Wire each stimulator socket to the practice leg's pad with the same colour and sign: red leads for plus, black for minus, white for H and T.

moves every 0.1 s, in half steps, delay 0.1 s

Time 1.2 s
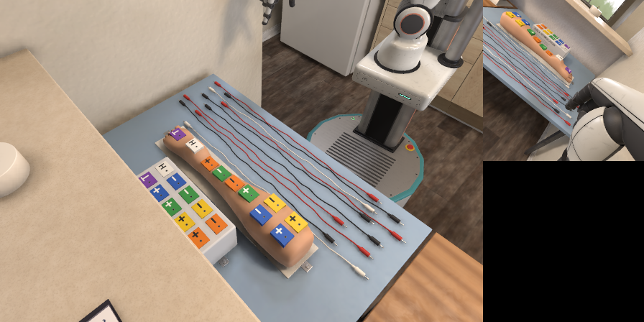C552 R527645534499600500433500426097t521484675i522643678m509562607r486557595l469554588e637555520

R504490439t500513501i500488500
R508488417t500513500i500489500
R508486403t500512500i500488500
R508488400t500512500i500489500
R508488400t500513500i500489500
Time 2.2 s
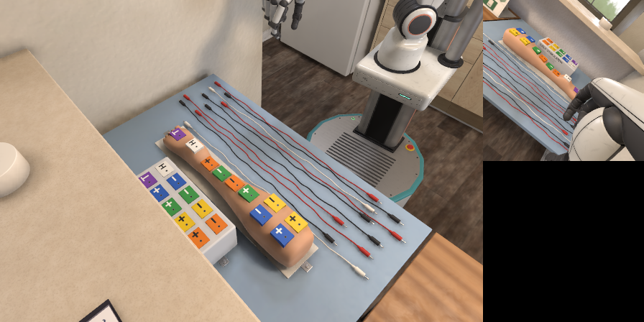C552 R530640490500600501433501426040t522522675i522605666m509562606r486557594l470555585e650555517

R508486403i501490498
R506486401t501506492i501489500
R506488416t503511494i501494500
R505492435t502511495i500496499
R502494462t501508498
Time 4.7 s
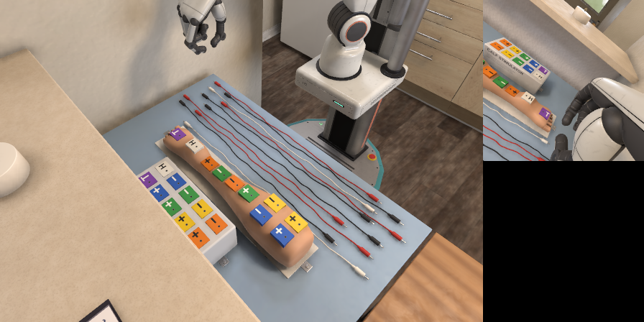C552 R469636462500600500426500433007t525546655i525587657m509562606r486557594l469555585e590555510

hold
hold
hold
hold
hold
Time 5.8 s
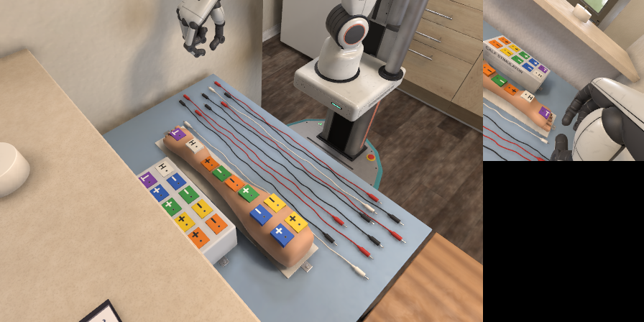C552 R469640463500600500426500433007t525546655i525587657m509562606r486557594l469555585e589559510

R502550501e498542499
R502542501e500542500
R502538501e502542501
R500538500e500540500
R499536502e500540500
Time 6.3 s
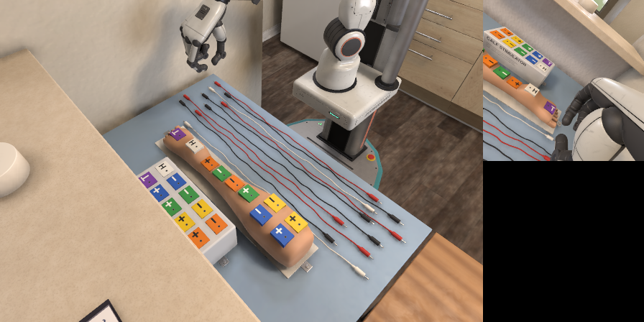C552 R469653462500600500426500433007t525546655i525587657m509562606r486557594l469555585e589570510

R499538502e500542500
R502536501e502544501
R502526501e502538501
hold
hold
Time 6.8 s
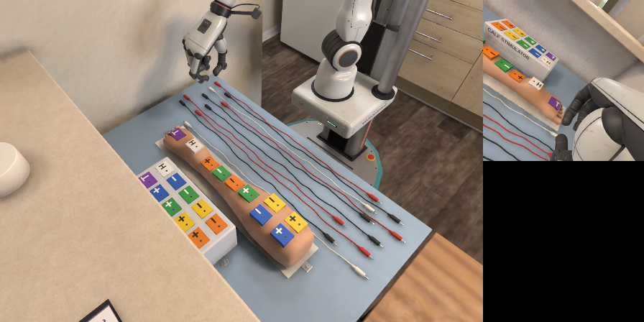C552 R469662463500600500426500433007t525546655i525587657m509562606r486557594l469555585e589581510

hold
hold
hold
R487500511495518488500
R473500524493536475500
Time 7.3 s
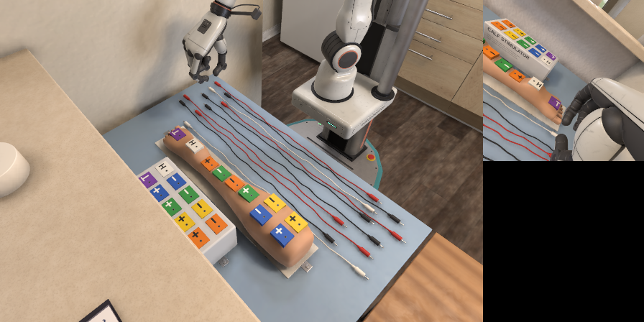C552 R469662463500600500426500433007t525546655i525587657m509562606r486557594l469555585e589582510

R465504533491550467500
R464506535493556464500
R465506533494558467500
R465508533495560468500
R467510534497562469500
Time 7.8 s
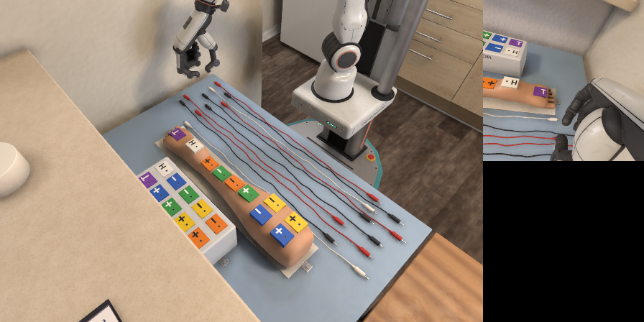C552 R461663470526596486406521471007t525546655i525587657m509562606r486557594l469555585e576582508

R468512532501562470500
R471512532501564473500
R471514532503564474500
R472518530506562478500
R474520526507564479500
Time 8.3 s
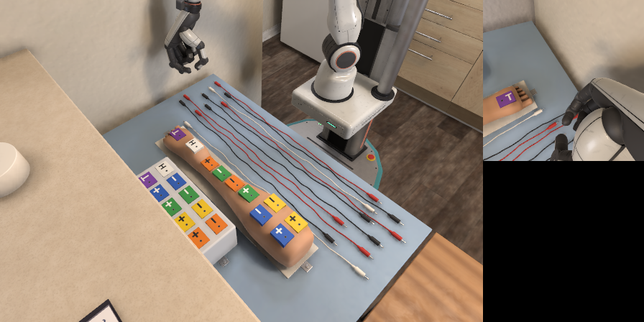C552 R453666477536586464415546526007t525546655i525587657m509562606r486557594l469555585e562584507

R476522526511566481500
R477522524513564482500
R478526522513566485500
R479528520517566487500
R483530518519564487500
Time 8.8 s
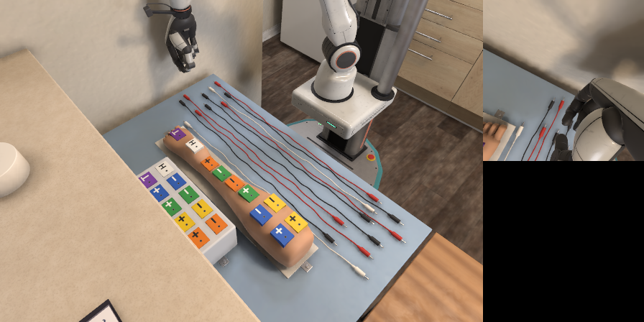C552 R445672484524584452456554572007t525546655i525588657m509562606r486557594l469555585e551588505

R484534516521564491500
R486536513525562493500
R488536509525562496500
R490538506528562500500
R491540504531560502500
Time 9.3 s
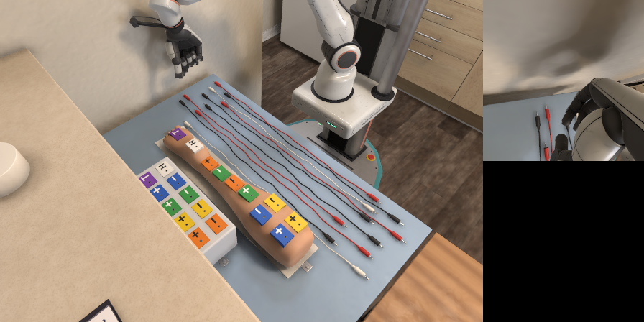C552 R440682489503592460511539591007t525546655i525588657m509562606r486557594l469555585e540594501

R492542502534560505500
R495544502535560508500
R497544498537556512500
R497544496537550512500
R499552497528540511500
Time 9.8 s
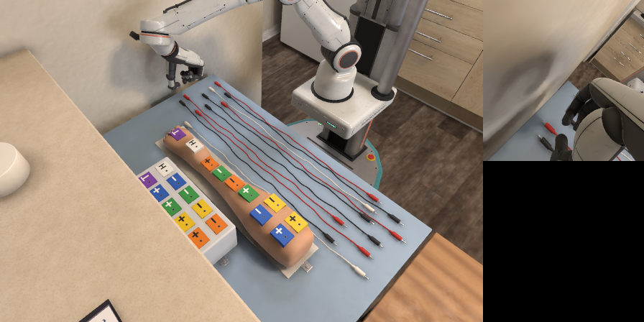C552 R436694491483598495560514579007t525546655i525588657m509562606r486557594l469555585e528604493

R500554500520526509500
R501534503510512506500
hold
hold
hold
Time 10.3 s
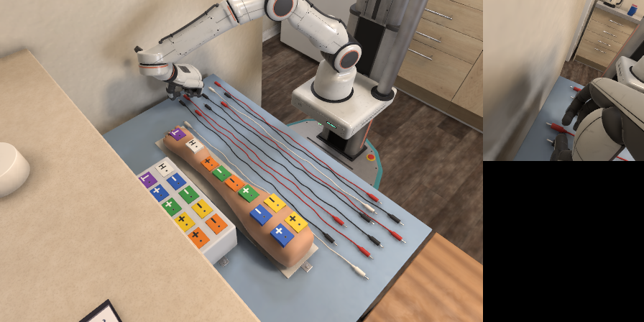C552 R435704492477596516575507566007t525546655i525588657m509562606r486557594l469555585e522611488

hold
hold
hold
R504496500
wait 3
R509520517500498500500
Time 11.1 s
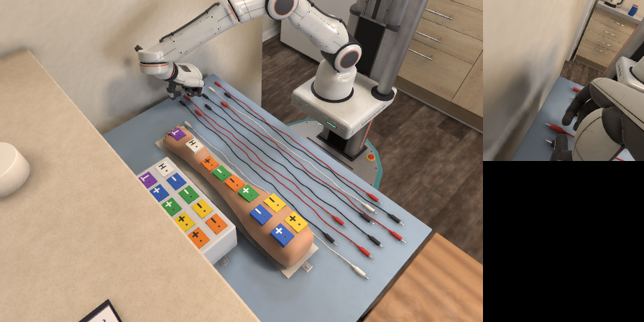C552 R436704492478596515575507566007t525546655i525588657m509562606r486557594l469555585e522611488

R517538530499496497500
R515538527
R511528513500500500500
R514520512
R520512518
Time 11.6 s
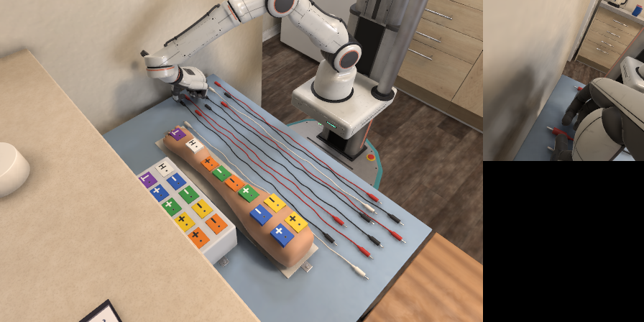C552 R438711497478597514574507567007t525546655i525588657m509562606r486557594l469555585e522610490

R523508520
R521504519
R511504509
R500504500i499500500
R496506495
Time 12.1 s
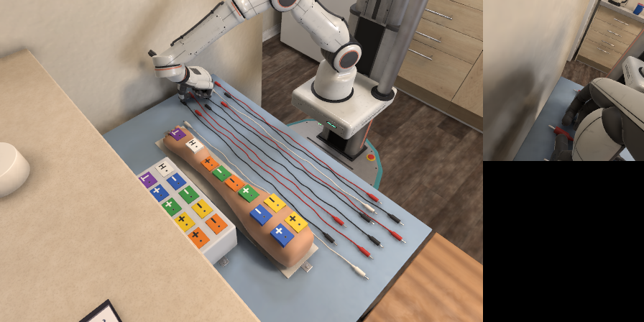C552 R443713501478596514574507567007t525546655i526587656m509562606r486557594l469555585e525606492

R499508497
R501508498
hold
Rt499500500i499501501
hold
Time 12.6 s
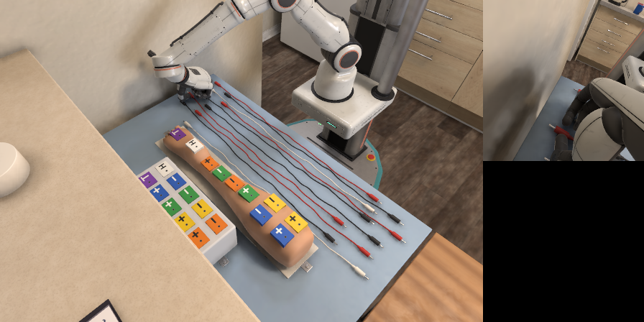C552 R442714500478596514574507567008t525546655i525587656m509562606r486557594l469555585e525607492

hold
R499504497
R497502496t500503500i500498501
R497502496t500505500i501496501
Rt500505500i501495500
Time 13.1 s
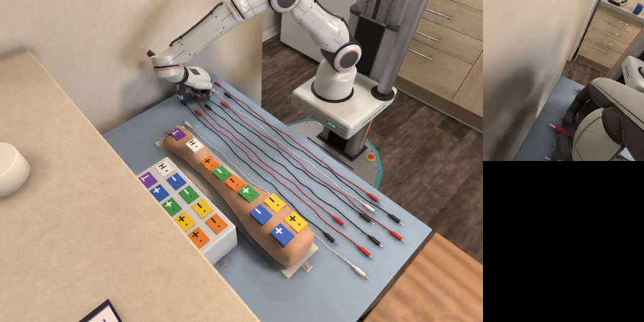C552 R442713500478597514574507567006t525547655i525587657m509562606r486557594l469555585e525607492

Ri501495500
Rt499503500i500495500
Ri500495500
Rt500503500i500499500
Rt500502499i500497498m500500499r500500499l501500499
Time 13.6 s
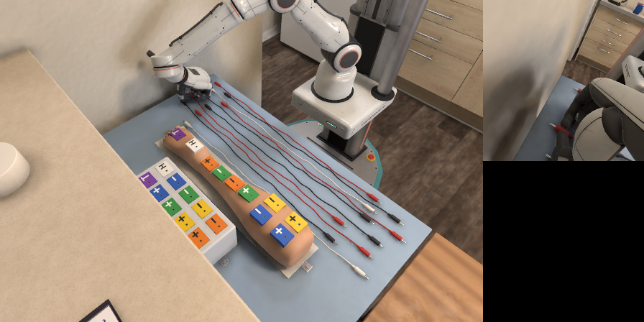C552 R442713500478597514574507567000t525552655i526580657m509562606r486557594l469555585e524607492

Rt500502498i500496497m500500496r500501497l501501497
Rt500503498i501495498r500500496l501501496
Rm500500496r500500496
Rm500500497r500501497l500500498
Rm500500497l500500498
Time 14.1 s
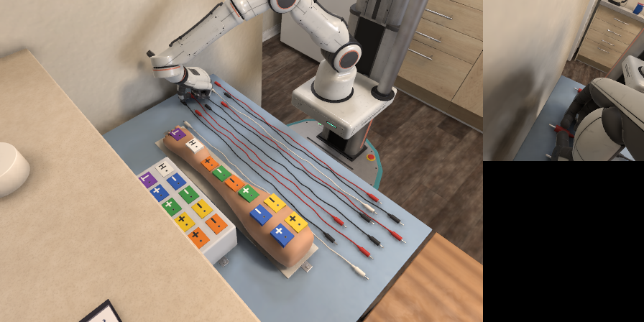C552 R442713500478597514574507567000t525552654i526579657m509562601r486557589l470556581e524607492

R502496497
R508470477500500500500l501500500
R512438454495502502500t500504499m500500501
R512418438474508510500r500500501
R510420430451514518500
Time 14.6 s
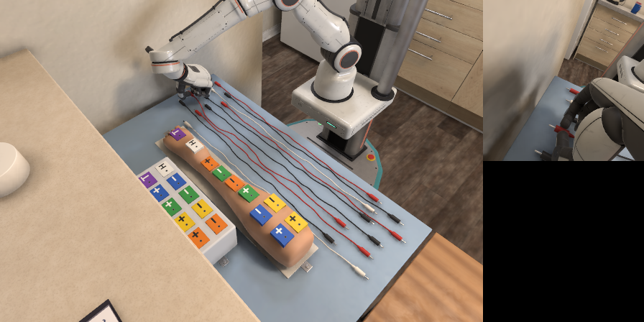C552 R443705493477597510574511566000t524552654i526579657m509562599r486558588l470556580e527605491

R507420423438516520500
R506424416436516519500
R503428410436516519500
R501432404437518517500
R501438404439518514500
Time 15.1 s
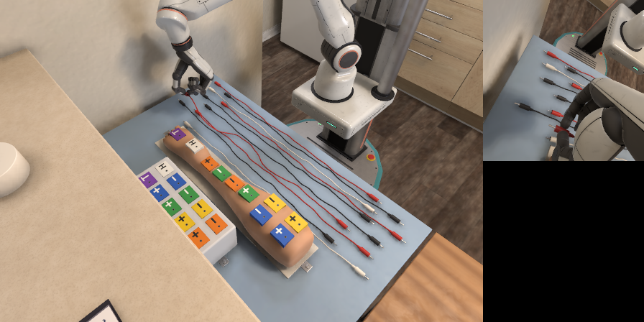C552 R443685468457584466577553535000t524552654i526579657m509562600r486558589l470556580e543592498

R499442401439518511500
R499444396440518510500
R498448393442520509500
R498450389442522504500
R498456389444522501500
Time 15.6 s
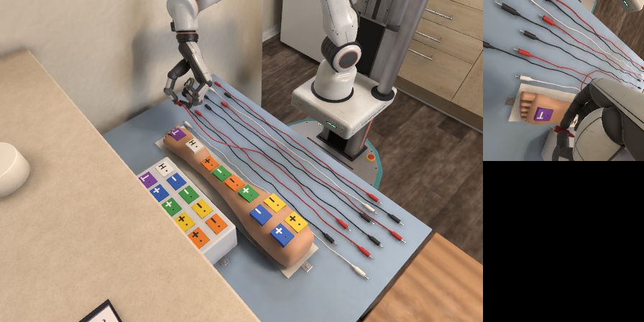C552 R441669438441554439574566487000t524552654i526579657m509562600r486558589l470556580e553588502

R498460386446522497500
R498462382447522496500
R496466381451524493500
R495470378451524489500
R495476378455524486500
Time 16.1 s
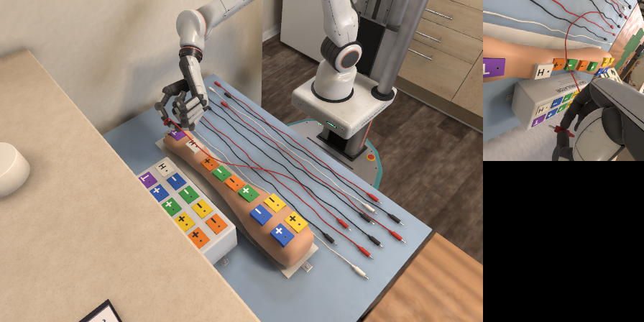C552 R439658405429529436569546444000t524552654i526579657m509562600r486558589l470556580e554587498

R496482376457526483500t502504498
R497488372459526479500
R496498376464524478500
R496514392472520480500
R499524412478516483500
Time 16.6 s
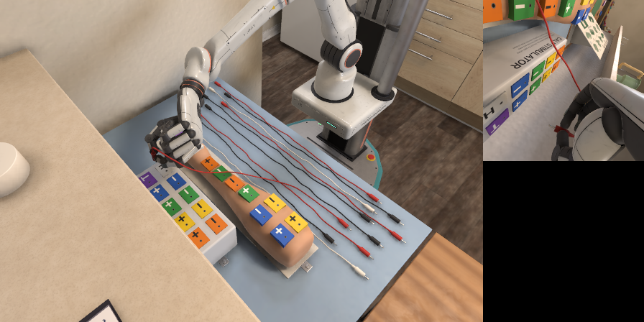C552 R437656373419524446557509419000t525552654i526579657m509562600r486558589l470556580e549592487

R500518452487508490500
hold
hold
R501498503499500502500
hold
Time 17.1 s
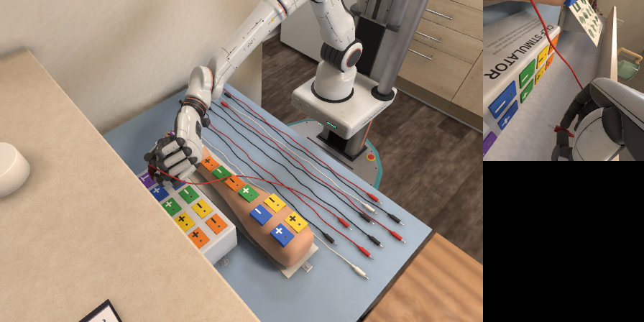C552 R437659364418526449553500415000t525552654i526579657m509562600r486558589l470556580e546595481

hold
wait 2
R499498502
R498496503
hold
hold
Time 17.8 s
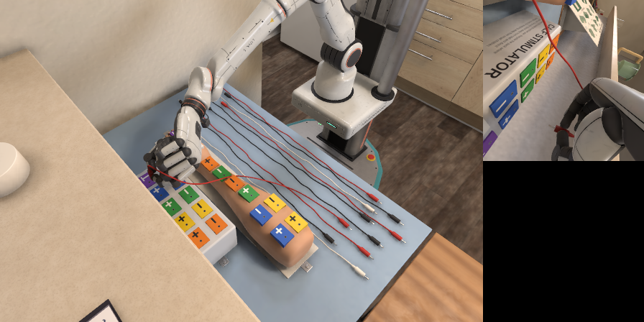C552 R436659364418526449553500415000t525552654i526579657m509562600r486558589l470556580e546596481

hold
R501520503498500499500
R501542503
R500554504499500497500
R502550505497500496500
R502548505
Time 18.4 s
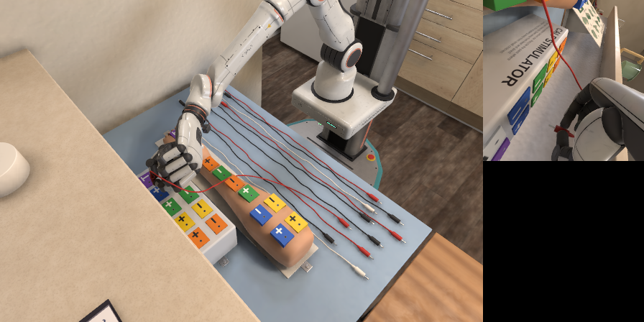C552 R436667364418526449553499415000t525552654i526579657m509562600r486558589l470556580e544597479

R501542503
R502530501
R502516501
R502508501
R501510503
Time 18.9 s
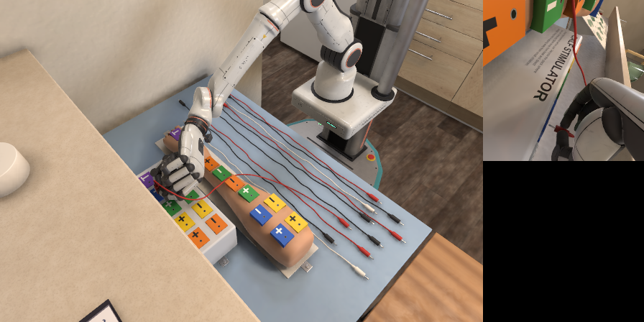C552 R436677365418527449553497415000t525552654i526579657m509562600r486558589l470556580e540600477

hold
Rt500503499i500496498
hold
Rm500500499r500500499
Rl500500499
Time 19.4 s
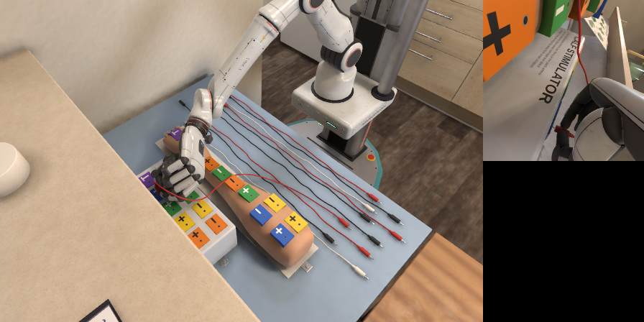C552 R436678365418527449553498415000t525552654i526579657m509562600r486558589l470556580e540601477

R502500501
R502504501
R502506501
R499506502
R499506502t501504499
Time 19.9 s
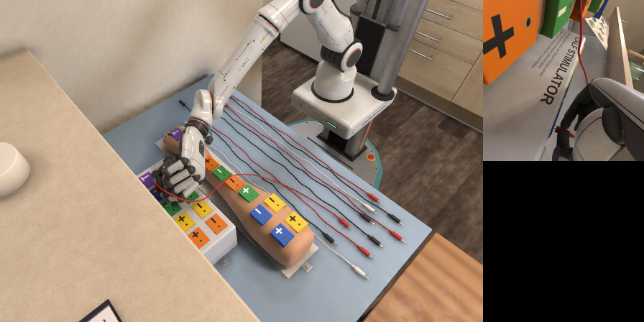C552 R437679365418527449553497415000t524552654i526579657m509562599r486558588l470556579e540601477

R501508503i501495498
Rt502505498
Rt502506497i501494497
Rt502507497i501493497r499500499
hold
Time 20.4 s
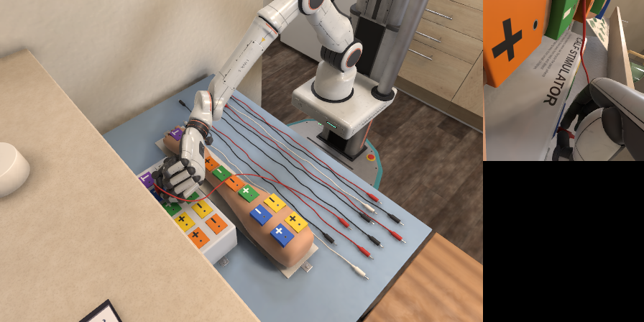C552 R436680365418527449553497415000t524553654i526579657m509562599r486558588l470556579e539601476

Rt502508497i501492496m500500499
Rt502509496
Ri502491495
hold
Rt503510495i502490494m500501499r500501499l501501499
hold
Rt503512495i502489494m500500499r500501498
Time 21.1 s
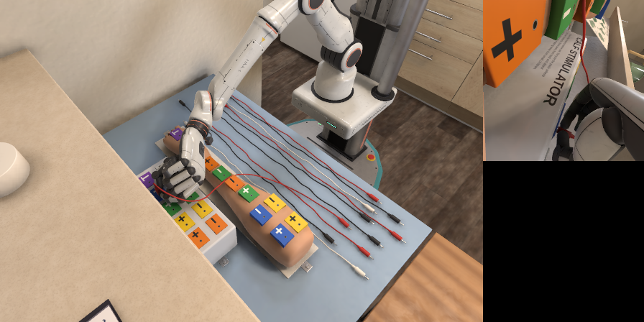C552 R436680365418527449553497415000t524553654i526579657m509562597r486558587l470557579e539601476

hold
Rt503513494i502488493m500500499l500500499
R502504501
R502508501t503514493i503487493m500500498r500500499l500500499
R502512501
R501514503t504515493i503486492r500501498l501500499
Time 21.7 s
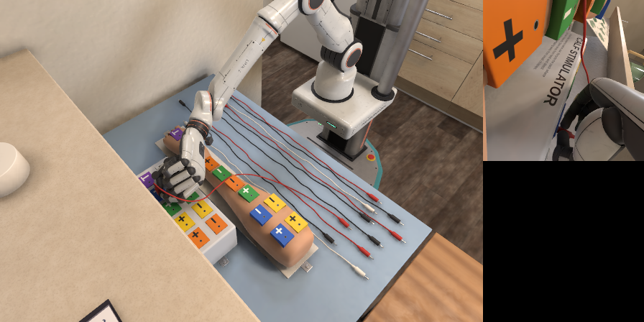C552 R436680365418527449553497415000t524553654i526579657m509562596r486559585l469557577e539601476

R501512503i502485491
R501514503
R501516503t504516492i502484491m500501499l500501499
R501518503
R501520503t505517491i504483490m500501498r500500499
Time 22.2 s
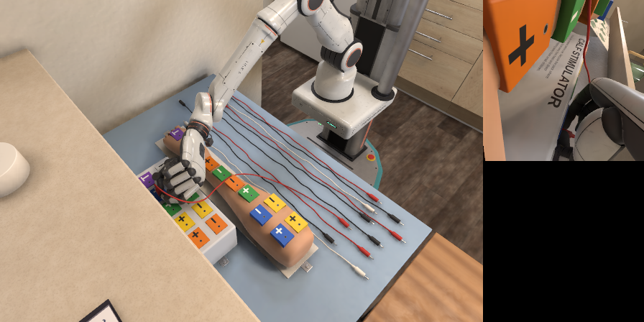C552 R437681365418526449553497415000t523553654i526579657m509562594r486560584l469558576e538602476

R501524503
Rt506518491i504482489r500501499l501500499
Rt504518490i504481488
hold
Rt504519490i504480488m500500499r499500499l500500499
Rt503515492i503484491
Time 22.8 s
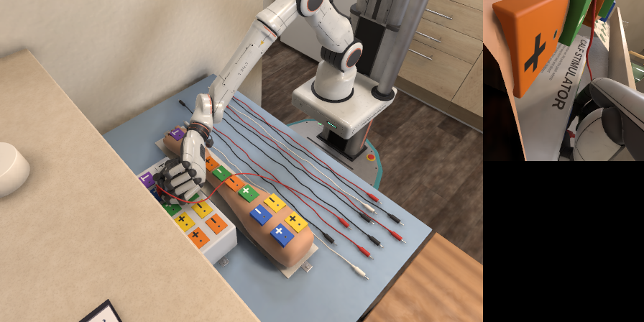C552 R437683365418526449553497415000t523554654i526579657m510563592r486560582l470558575e538602476

R501508503t501505498i501494498r500500499
R505496503t500499500i499501500m500500501r501500501l500500501
R526472510t499499500
R551442515503498504500t500498500i499502500
R570428514510490515500t500498499i499503500l501500500
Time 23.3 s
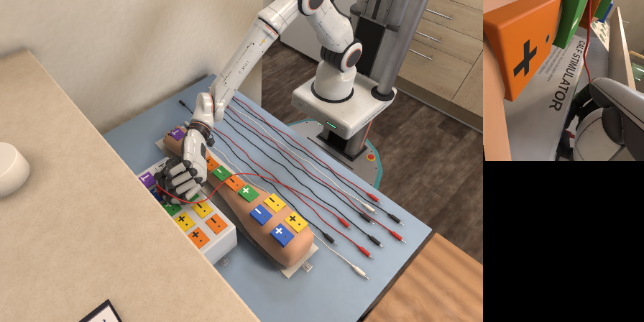C552 R438681366419527449553497415000t523552655i527579657m510563592r486560583l469558575e540601477

R577438509521480528500t500493500i498508500m500499506r500498504l501500502
R575452506529472539500t501495500i499507499m499499508r500497505l500500504
R576458504530466544500m499500508r500497505l501498507
R574466503531464547500t501499500m500500503r500498504
R575470501531464547500m500500503r499500503l500500502
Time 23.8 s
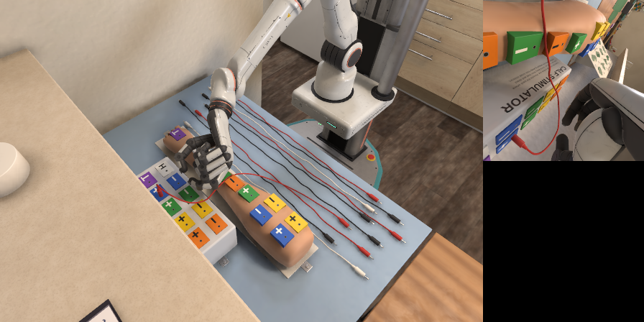C552 R459665367424515437565529429008t523546654i525588657m509562600r487557588l469558579e556590486

R578474500531464547500m500500503r499500503l500500502
R577478502529464546500r500500503
R575480501528462548500m500500502r500500503
R576484499528462548500m500500502r500501502l500499501
R575488501526462547500
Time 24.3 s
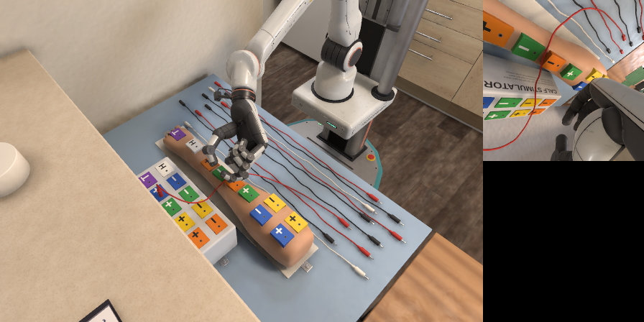C552 R480658366445505417559573466008t524546654i525588656m509562604r486556593l470556583e567585493

R576488499525460549500m500500501
R574492498524460548500
R573494497524460548500
R572496499524460548500
R573498497522460547500
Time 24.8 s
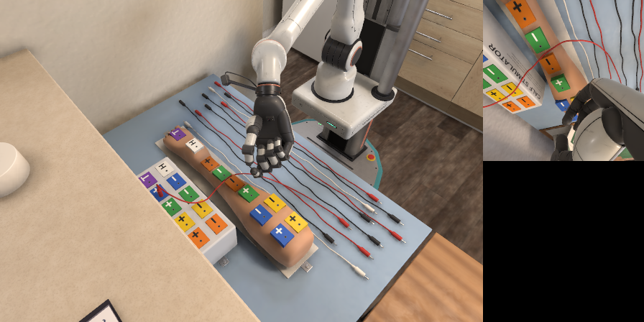C552 R502656364476507403525597501008t524546654i525588656m509562605r486557594l469556584e576582499

R573502497520460546500
R571504496519458548500
R568506497519456548500
R568510497520456546500
R566512496518456545500
